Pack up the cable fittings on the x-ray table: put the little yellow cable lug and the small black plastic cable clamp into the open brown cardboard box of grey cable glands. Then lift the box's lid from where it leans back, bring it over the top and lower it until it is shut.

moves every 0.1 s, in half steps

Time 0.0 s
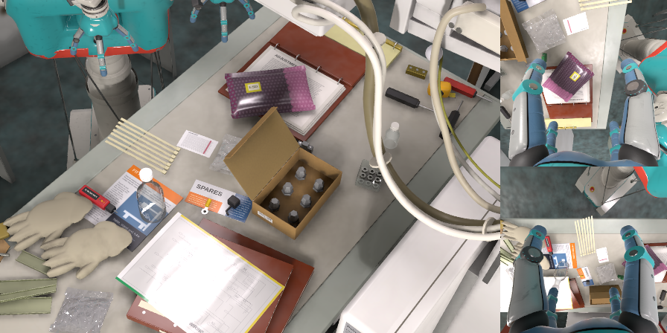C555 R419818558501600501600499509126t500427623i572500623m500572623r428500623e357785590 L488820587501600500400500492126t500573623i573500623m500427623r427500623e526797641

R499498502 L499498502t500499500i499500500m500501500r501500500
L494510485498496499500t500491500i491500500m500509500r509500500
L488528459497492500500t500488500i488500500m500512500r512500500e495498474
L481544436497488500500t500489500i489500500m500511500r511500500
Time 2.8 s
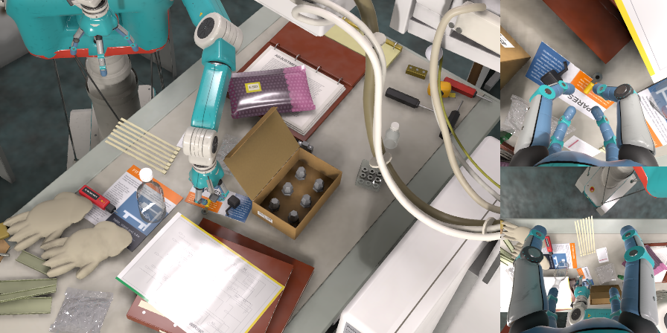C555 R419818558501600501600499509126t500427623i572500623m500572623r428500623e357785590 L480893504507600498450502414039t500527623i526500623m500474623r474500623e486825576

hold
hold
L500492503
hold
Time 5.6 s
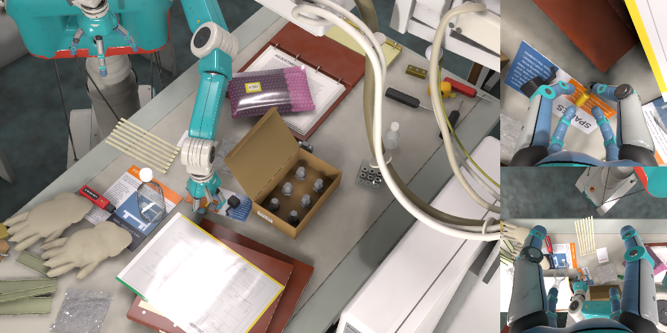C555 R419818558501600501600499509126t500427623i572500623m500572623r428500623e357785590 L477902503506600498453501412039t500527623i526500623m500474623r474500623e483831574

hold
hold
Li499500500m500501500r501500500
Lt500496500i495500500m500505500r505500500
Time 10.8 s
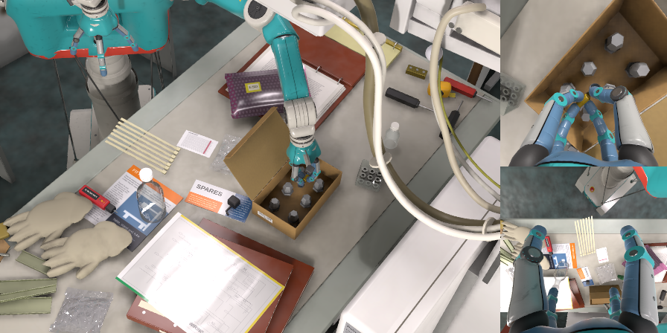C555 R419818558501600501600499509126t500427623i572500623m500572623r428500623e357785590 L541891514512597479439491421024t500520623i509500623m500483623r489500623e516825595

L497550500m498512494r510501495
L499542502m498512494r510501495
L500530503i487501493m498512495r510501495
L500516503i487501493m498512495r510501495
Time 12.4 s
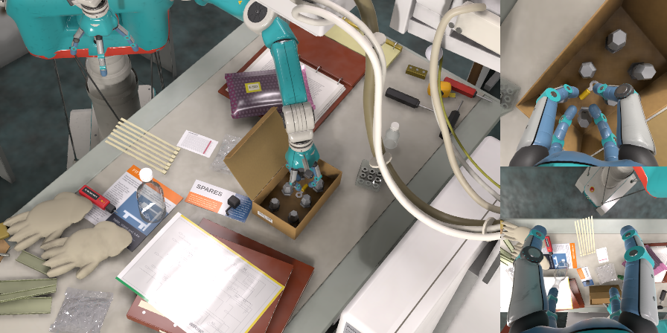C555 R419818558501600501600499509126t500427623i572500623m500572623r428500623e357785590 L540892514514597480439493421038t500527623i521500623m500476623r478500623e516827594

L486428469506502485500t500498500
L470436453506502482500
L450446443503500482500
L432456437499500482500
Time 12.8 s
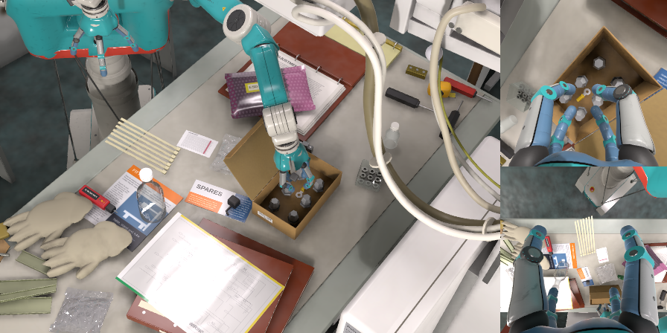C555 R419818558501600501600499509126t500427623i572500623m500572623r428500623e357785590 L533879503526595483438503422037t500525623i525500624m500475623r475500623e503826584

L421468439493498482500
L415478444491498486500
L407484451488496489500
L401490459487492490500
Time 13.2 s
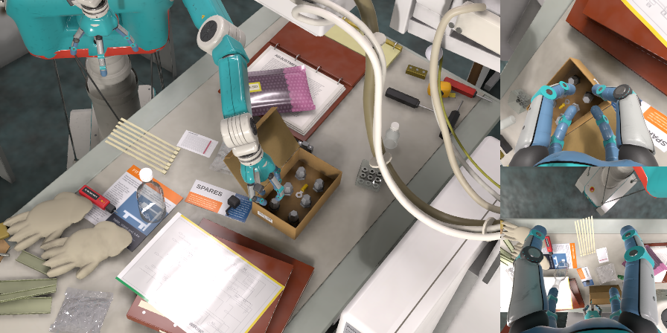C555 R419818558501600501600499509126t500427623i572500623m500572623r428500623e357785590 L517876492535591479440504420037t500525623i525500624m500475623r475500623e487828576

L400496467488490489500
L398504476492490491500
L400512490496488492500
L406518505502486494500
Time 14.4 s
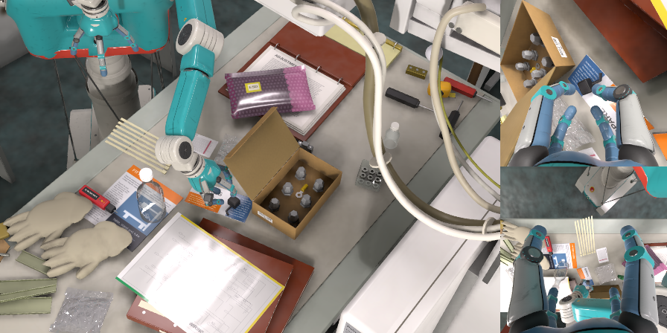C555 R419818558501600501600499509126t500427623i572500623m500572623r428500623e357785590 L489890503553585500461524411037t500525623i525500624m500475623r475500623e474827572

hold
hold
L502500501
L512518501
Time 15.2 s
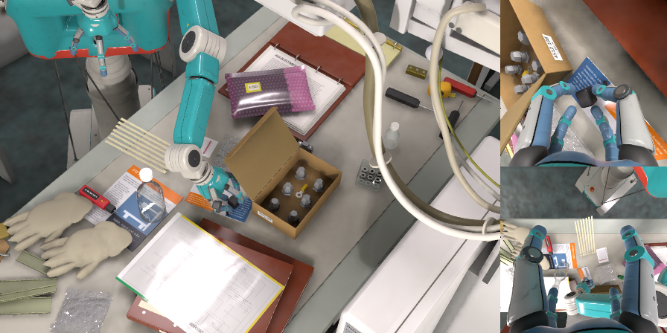C555 R419818558501600501600499509126t500427623i572500623m500572623r428500623e357785590 L494899503553585500461524411037t500525623i525500624m500475623r475500623e476832572

hold
L500498503
hold
Lt500496500i495500500m500504500r505500500
Li494500500m500505500
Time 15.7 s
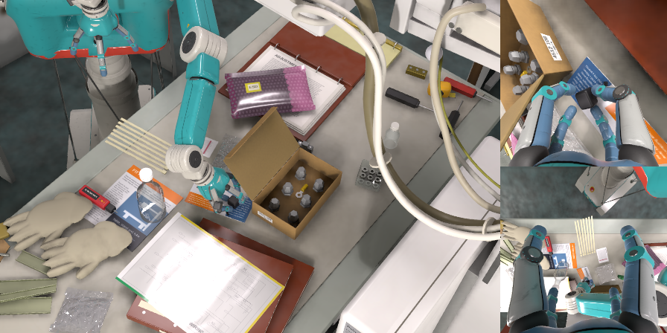C555 R419818558501600501600499509126t500427623i572500623m500572623r428500623e357785590 L494899503553585500461524411033t500523623i523500624m500477623r477500623e477833572

Lt500495500i494500500m500505500r505500500
Lt500495500i494500499m500505500r506500500
Lt500496500i494500499m500505500r506500500
Lt500495500i494500500m500505500r503500500
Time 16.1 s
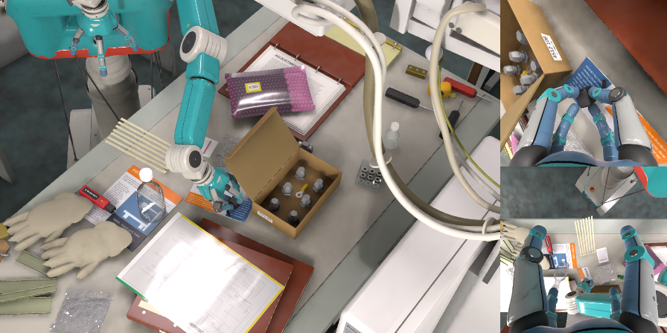C555 R419818558501600501600499509126t500427623i572500623m500572623r428500623e357785590 L494899503553585500461524411024t500519623i518500624m500481624r481500624e477833572

Lt500499500i499500500m500501500
Lt500495498i492500496m500507497r509500496
Lt500491495i487500492m500513493r515500492
Lt500490495i484500492m500514493r517500492
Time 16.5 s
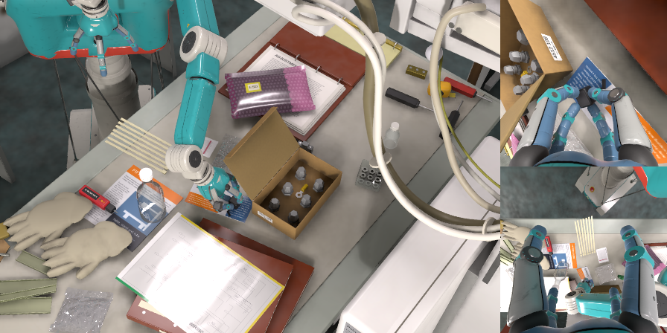C555 R419818558501600501600499509126t500427623i572500623m500572623r428500623e357785590 L494899503553585500461524411021t500518623i518500623m500483623r483500623e477833572

Li484500492r516500492
hold
Lm500512494
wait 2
L487478500500502500500
L476460499500506503500
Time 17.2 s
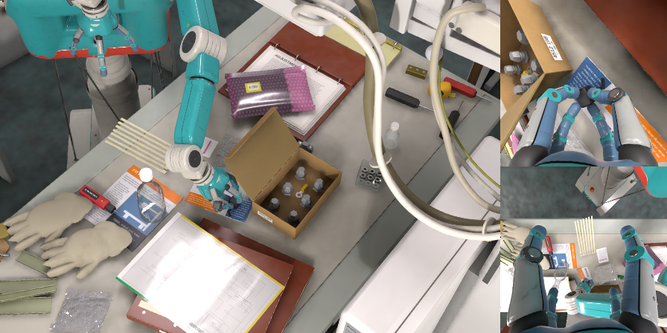C555 R419818558501600501600499509126t500427623i572500623m500572623r428500623e357785590 L493898503553585500461525411015t500515622i513500621m500486621r487500622e476832572

L466454492501516506500i490500495m500510495r511500495
L466458485502526511500t500494497i502500501m500509495r506500497
L469464472500532513500i506500503
L476468462499534512500i506500504
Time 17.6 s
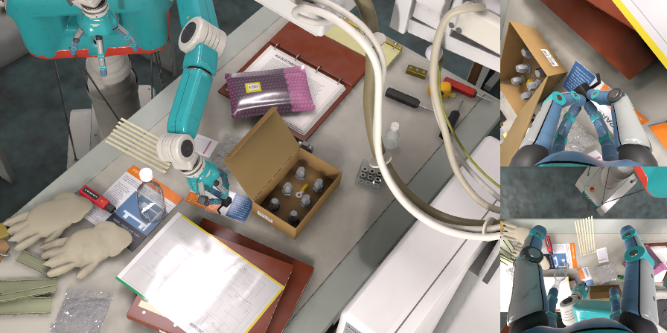C555 R419818558501600501600499509126t500427623i572500623m500572623r428500623e357785590 L486890499547588492445522420016t500515622i506500618m500486622r490500620e476826573

L488468456500536510500i503500502m499510495
L504466458500536510500i500500501m499510495
L522466464497536508500i498500499m499510495
L536466469496536505500
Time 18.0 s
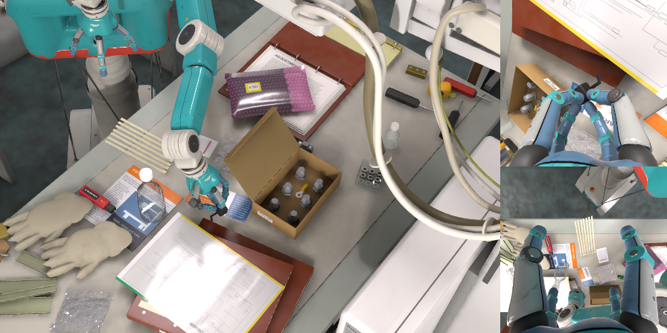C555 R419818558501600501600499509126t500427623i572500623m500572623r428500623e357785590 L486883490537591481424517437016t500515622i508500620m500486622r490500620e475828572

L544466478498536503500
L548472486498536503500
L552474494497536500500
L553478499496536499500i499500500m499510495r505500498
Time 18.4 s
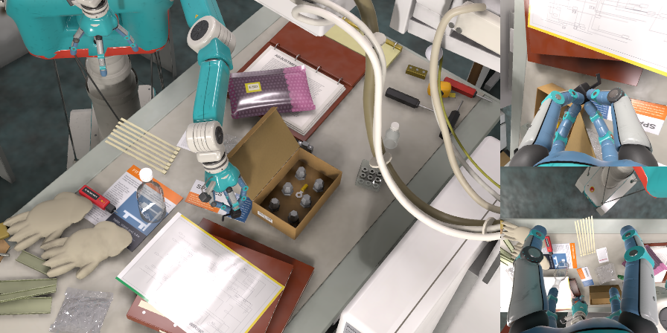C555 R419818558501600501600499509126t500427623i572500623m500572623r428500623e357785590 L496878486529591470410515459016t500515622i508500619m500486622r490500620e483826574

L554480505497536498500
L556484509497536498500
L558488513498536496500
L555492516500536497500
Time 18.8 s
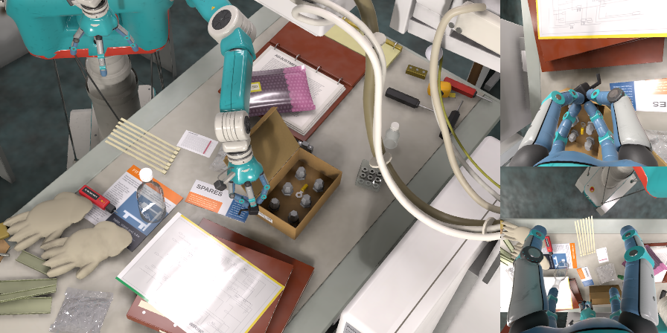C555 R419818558501600501600499509126t500427623i572500623m500572623r428500623e357785590 L508875487521590462403516484016t500515622i508500619m500486622r490500621e496823580

L554496521500536497500
L554502525501536496500
L552506527501536496500
L550510530501536498500i500499500m499511494
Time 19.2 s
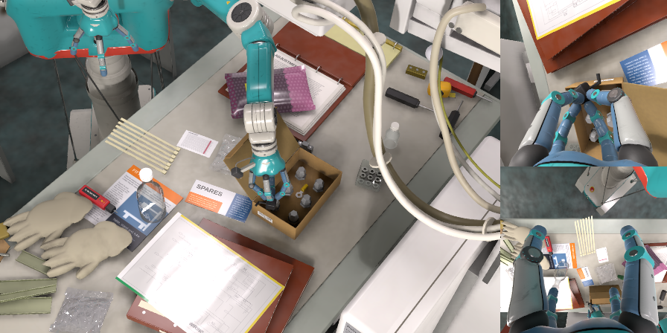C555 R419818558501600501600499509126t500427623i572500623m500572623r428500623e357785590 L519876491513589457402519511016t500515622i508500619m500486622r490500621e506824587

L549514531501536498500
L545520533502536497500
L538524533502536497500
L533526532501534498500
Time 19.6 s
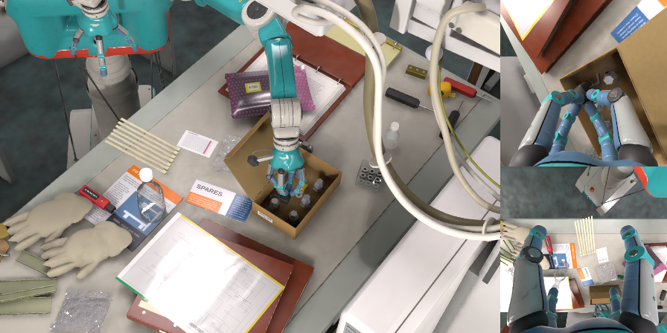C555 R419818558501600501600499509126t500427623i572500623m500572623r428500623e357785590 L528880498503590456409521536016t500515622i508500619m500486622r490500621e515827593

L525526526503526500500
L516522519503520500500
L506512509
hold
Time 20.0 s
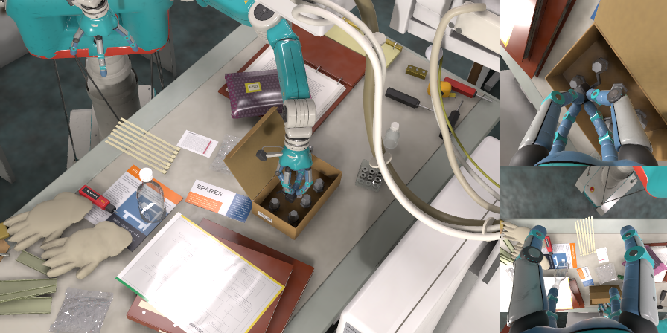C555 R419818558501600501600499509126t500427623i572500623m500572623r428500623e357785590 L532886502497591458416520550016t500515622i508500619m500486622r490500621e518831595

L499498502500500500500
Li501499501m499511494
L500500503
L504510505
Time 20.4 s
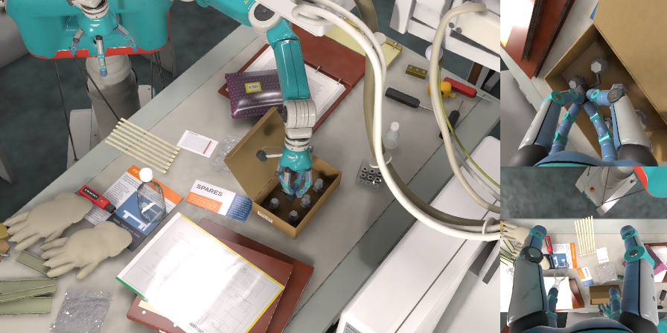C555 R419818558501600501600499509126t500427623i572500623m500572623r428500623e357785590 L532886502497591458416520550016t500515622i508500620m500486622r490500621e518831595

L506524509i501499501m499511494r504499498
L506534509m499512494r504499498
L502536507i500499500m499512493
L499532504i500499500m499512493r504499498
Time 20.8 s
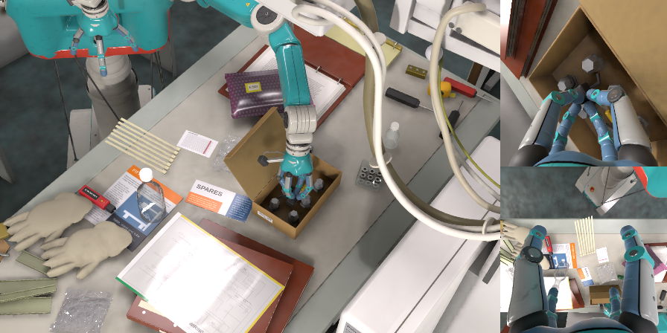C555 R419818558501600501600499509126t500427623i572500623m500572623r428500623e357785590 L533894503497591458416520550016t500515622i508500620m500486622r490500621e520834596

L500522503i497500498m500509496r506500497
L500510503
hold
hold
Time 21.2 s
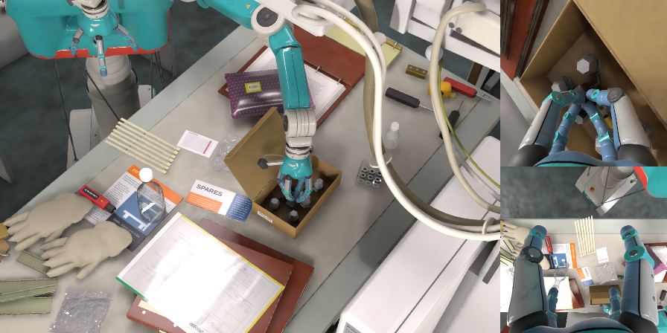C555 R419818558501600501600499509126t500427623i572500623m500572623r428500623e357785590 L533897503497591458416520550015t500515622i507500619m500486622r490500621e520835596

Li499500500m500509495
Lt500496498i500500501m500507496r504500497
Lt500499499i501500500m500502499r502500499
L500494500t500501500m500499500r499500500
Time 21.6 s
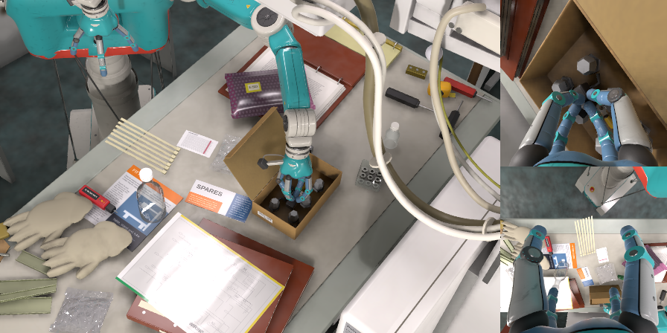C555 R419818558501600501600499509126t500427623i572500623m500572623r428500623e357785590 L533897503497591458416520550016t500515622i507500619m500486622r490500620e520835596

L500492500t500502500i503500500m500498500r497500501
L499490502t500503500i504500500m500496500r496500500
L500476503t500505500i506500501m500494500r494500501
L501460506500502500500t500511501i516500503m500488501r485500502
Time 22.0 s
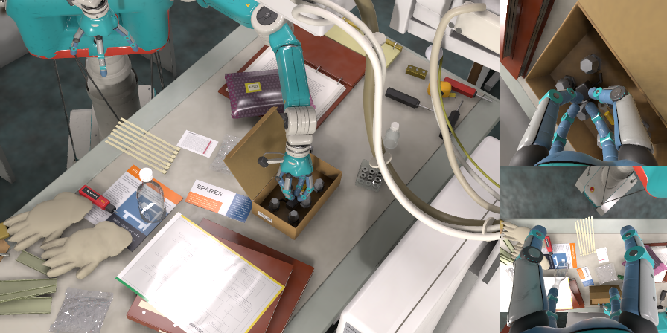C555 R419818558501600501600499509126t500427623i572500623m500572623r428500623e357785590 L533893503497591458416520550025t500520622i511500619m500481622r485500621e520834596

L505446516498504499500i517500504m500489501r486500502
L513442532497506498500t500507501i514500503r488500502
L525442556496508499500i509500502m500495500
L533446577493512500500
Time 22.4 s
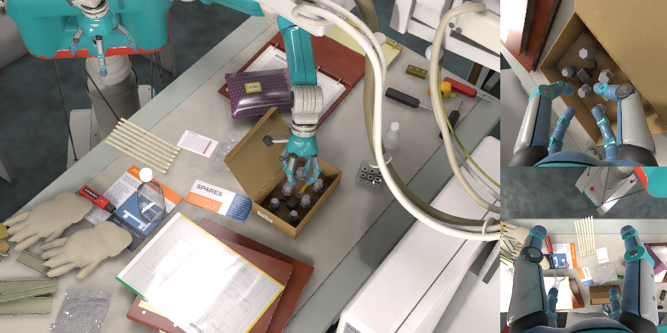C555 R419818558501600501600499509126t500427623i572500623m500572623r428500623e357785590 L536883510496590456418522553043t500528623i526500623m500472623r473500623e525828605

L535454591491516498500t500501500
L530462597488516499500r499500500
L523470602484518501500
L514476605480518500500
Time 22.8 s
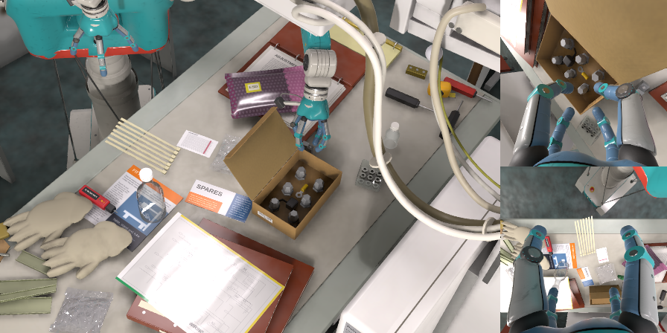C555 R419818558501600501600499509126t500427623i572500623m500572623r428500623e357785590 L543875533490584447426530561045t500529623i529500623m500471623r471500623e535823629

L501480606478516499500
L485482606476514499500
L466486599473510500500
L449490589472504501500e482494621
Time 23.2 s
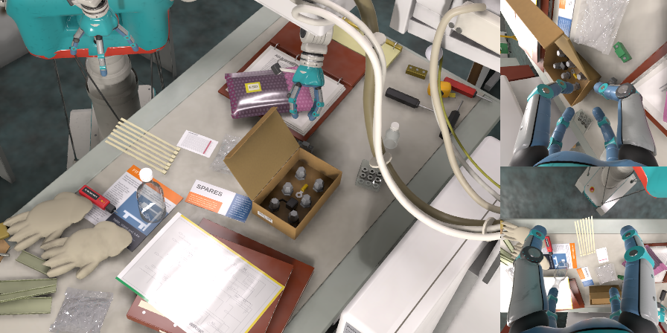C555 R419818559501600501600499509126t500427623i572500623m500572623r428500623e357785590 L538872554486573433432542560045t500529623i529500623m500471623r471500623e536820658

L436496562473502500500
L434500535474500498500
L446504509481498498500
L460504490486500499500
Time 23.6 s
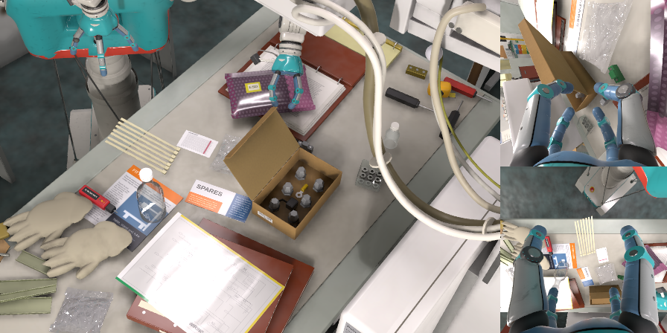C555 R419818559501600501600499509126t500427623i572500623m500572623r428500623e357786590 L526872560488561422432552551045t500529623i529500623m500471623r471500623e532818672

L478502486492500501500
L492500494
hold
hold
hold
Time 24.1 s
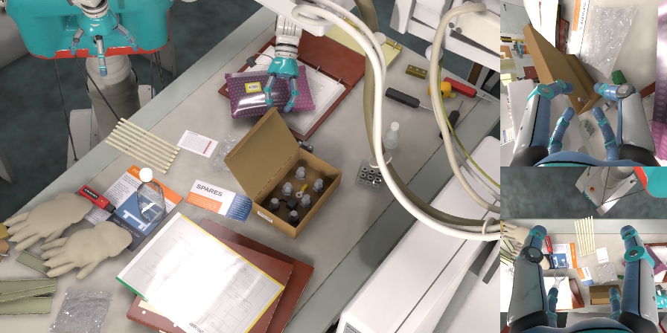C555 R419818559501600501600499509126t500427623i572500623m500572623r428500623e357785590 L524872558487559420431553550045t500529623i529500623m500471623r471500623e532818670

hold
hold
L500498500
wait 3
L494502488
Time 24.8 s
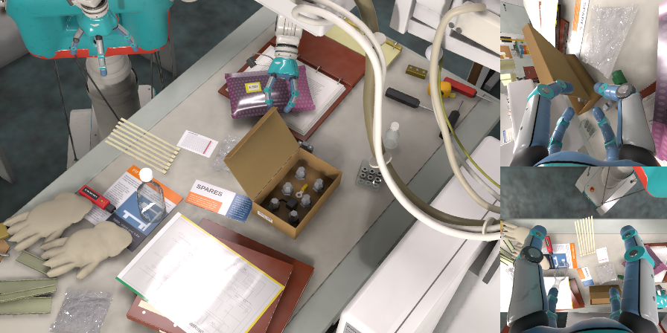C555 R419818558501600501600499509126t500427623i572500623m500572623r428500623e357785590 L524872558487559420431553550045t500529623i529500623m500471623r471500623e532818670

L489506474498500499500
L487508468
L487506470
L490504477
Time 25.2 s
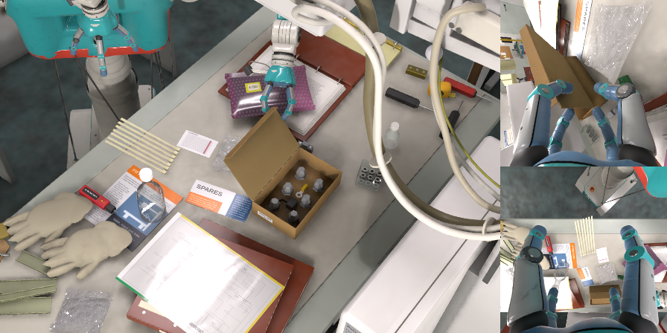C555 R419818558501600501600499509126t500427623i572500623m500572623r428500623e357785590 L522874552487558420432554550045t500529623i529500623m500471623r471500623e534818663

L495500484
L502490487500496507500
L512480487501490516500
L519474482502484521500
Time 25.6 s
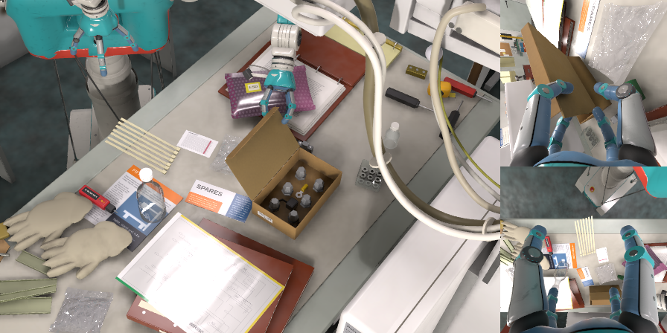C555 R419818558501600501600499509126t500427623i572500623m500572623r428500623e357785590 L522873548487558419427550547045t500529623i529500623m500471623r471500623e535819660

L524472475501480526500
L526474472501480528500
L528478473503480530500
L526482475503480530500
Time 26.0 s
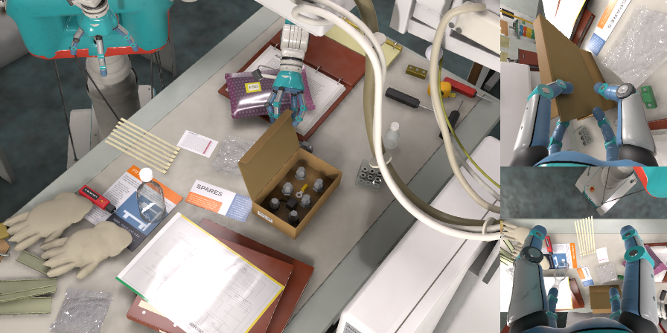C555 R419818558501600501600499509126t500427623i572500623m500572623r428500623e357785590 L527868543487557419413532536045t500529623i529500623m500471623r471500623e536820657

L526484475500480530500
L526486475501480528500
L528490476501480528500
L525492476503480530500
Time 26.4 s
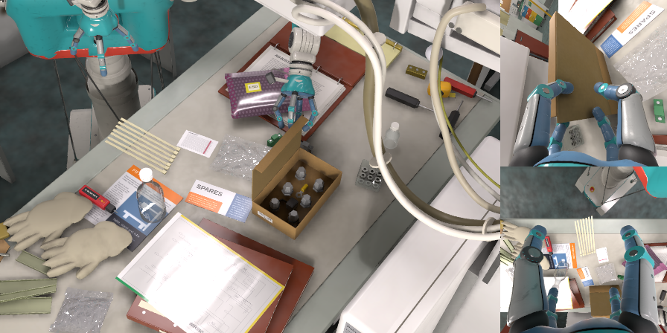C555 R419818558501600501600499509126t500427623i572500623m500572623r428500623e357785590 L533866537487555418403512523045t500529623i529500623m500471623r471500623e537821652

L527496478503480530500
L524498478501480528500
L524500478503480530500
L523500480503480530500
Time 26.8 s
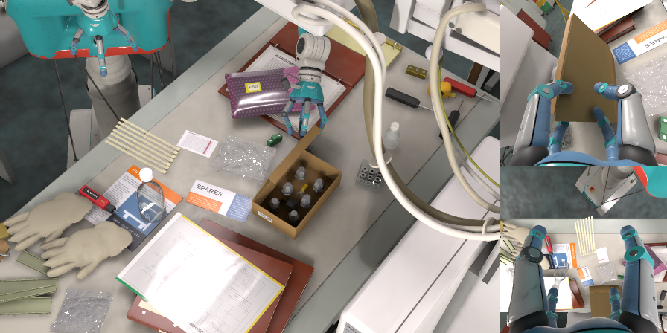C555 R419818558501600501600499509126t500427623i572500623m500572623r428500623e357785590 L538866532487554417401489509045t500529623i529500623m500471623r471500623e537822647

L523500482503480530500
L523502482503480530500
L522504481501480528500
L522506481500480530500
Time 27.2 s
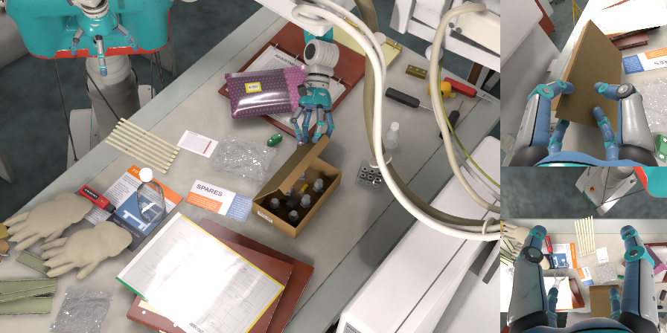C555 R419818558501600501600499509126t500427623i572500623m500572623r428500623e357785590 L543866528487553416405470496045t500529623i529500623m500471623r471500623e537824642

L522506484503482530500
L521508486503482530500e498502476
L521510486503482530500
L519510484503482530500
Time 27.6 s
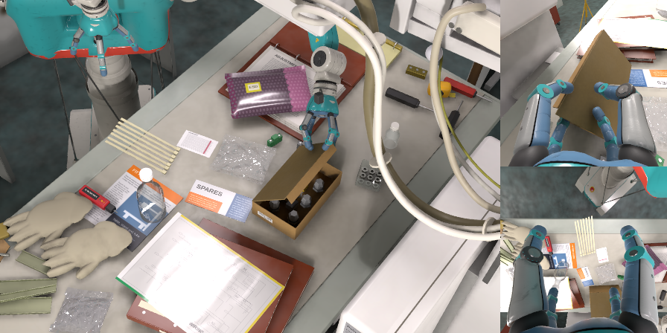C555 R419818558501600501600499509126t500427623i572500623m500572623r428500623e357785590 L548869523487552415417447481045t500529623i529500623m500471623r471500623e537825637

L521514488504480531500
L520514487502480531500
L518516489503482530500
L518516489503482530500
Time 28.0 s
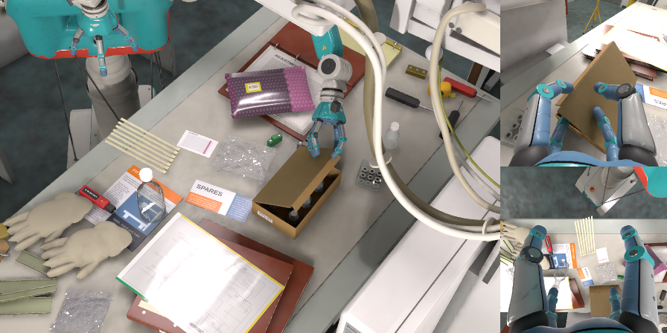C555 R419818558501600501600499509126t500427623i572500623m500572623r428500623e357785590 L552873520487551415435431469045t500529623i529500623m500471623r471500623e537828633

L520518490503482530500
L518522493503482532500
L516524495503480532500
L516520499504482528500
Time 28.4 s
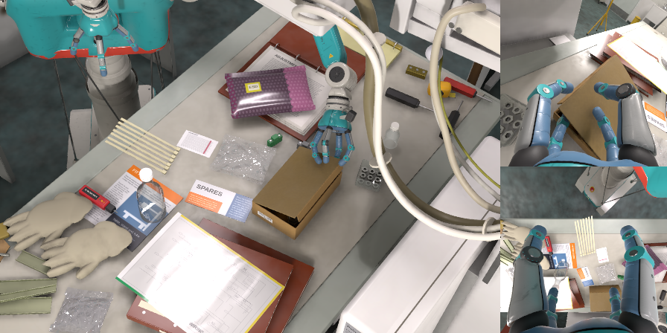C555 R419818558501600501600499509126t500427623i572500623m500572623r428500623e357785590 L556877518486550415455420460045t500529623i529500623m500471623r471500623e537831629

L516518502505484524500
L520512503503486522500
L523508500502488521500
L516500499500492513500
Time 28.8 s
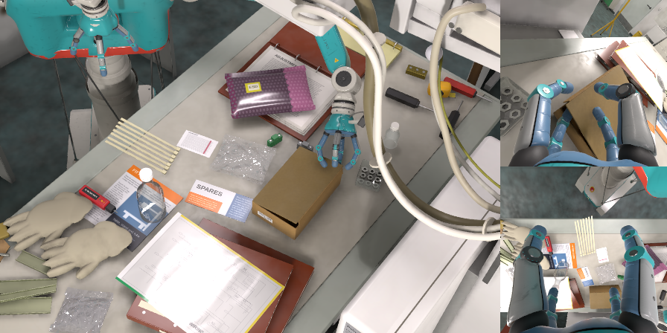C555 R419818558501600501600499509126t500427623i572500623m500572623r428500623e357785590 L561881518487550414477414454045t500529623i529500623m500471623r471500623e536834626

L504498501502498504500
hold
hold
L502496504
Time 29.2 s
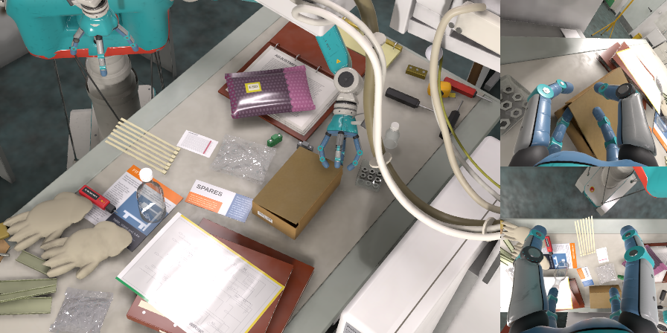C555 R419818558501600501600499509126t500427623i572500623m500572623r428500623e357785590 L561882518487551415479414453045t500529623i529500623m500470623r471500623e536834626

L504494508
L507496510
L504500508
L504502505
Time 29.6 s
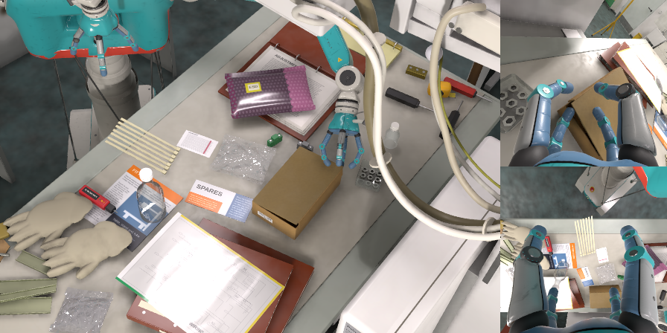C555 R419818558501600501600499509126t500427623i572500623m500572623r428500623e357785590 L562882519487551415479415453045t500529623i529500623m500470623r471500623e537834627

L502504504
L502504504
L500504503
L500502503
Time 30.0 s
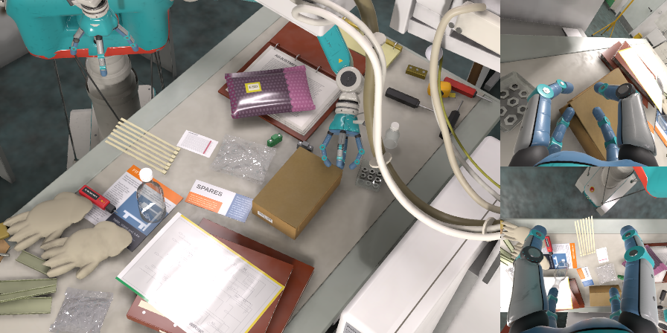C555 R419818558501600501600499509126t500427623i572500623m500572623r428500623e357785590 L563883520487551415479414453045t500529623i529500623m500470623r471500623e537835627

L502502504
L502502504
L501502506
L502500507
